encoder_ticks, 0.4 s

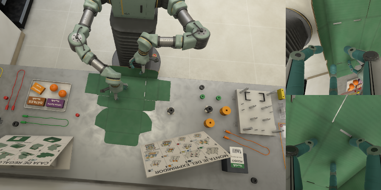R joints 92 15 -102 72 124 -96 -94, 580 -68 17, -1 0 -100, -100 1 1, 86, tips 0 -51 147, 44 26 147, -44 25 146. L joints 103 30 -95 121 115 -92 -39, 447 63 120, 21 -15 -97, 91 38 14, 58, tips 0 37 147, 32 -18 146, -32 -18 147. Torso joints 331. Base. Camera 951 102 1149, -30 0 -95, -7 100 2
3093,2213,891,2862,3464,955,981,86,0,-51,147,44,26,147,-44,25,146,3219,2390,963,3424,3355,1002,1604,58,0,37,147,32,-18,146,-32,-18,147,331,0,0,2048

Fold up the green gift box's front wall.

3082,2218,891,2872,3444,970,978,88,0,-51,147,43,25,148,-45,30,147,3187,2421,1004,3483,3378,999,1422,59,0,38,147,33,-18,147,-33,-18,147,331,0,0,2048
